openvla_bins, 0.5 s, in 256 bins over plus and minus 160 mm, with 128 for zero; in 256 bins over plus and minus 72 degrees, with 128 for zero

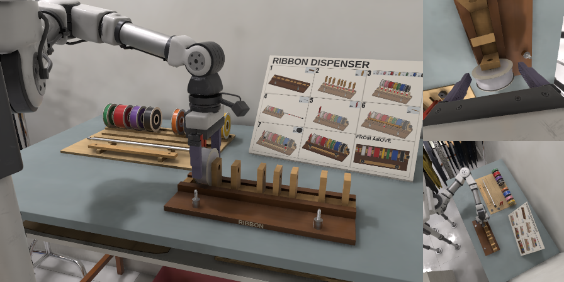R -10 47 787, 2 94 33, -35 32 -88, 104. Base. Camera 383, -2 -94 -33

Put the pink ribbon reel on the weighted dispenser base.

128 64 164 128 128 128 241 128 128 128
